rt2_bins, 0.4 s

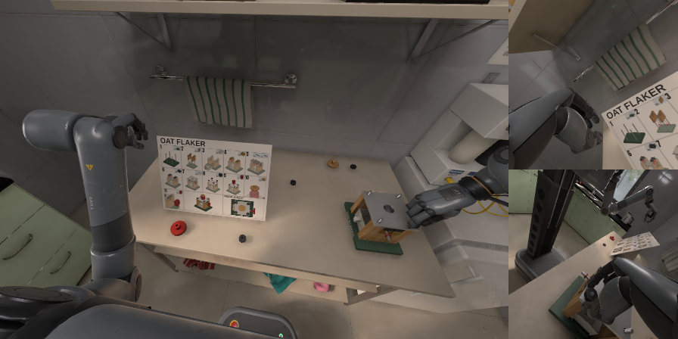R 449 -434 158, -3 1 -100, -18 98 1, 13, tips 20 28 123, 26 72 126, 6 44 75, -13 40 66. L 498 420 318, 33 10 -94, -91 -24 -34, 14, tips 16 -31 123, 25 -62 124, 6 -62 124, -13 -40 66. Base. Camera 127 12 648, 68 11 -73, 16 -99 0

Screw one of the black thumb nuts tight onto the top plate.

0 136 130 128 128 128 128 221 127 127 128 128 127 128 128 128 128 128 128 128 127 129 128 128 128 128 217 128 128 128 128 128 128 128 128 128 128 128 128 128 128 128
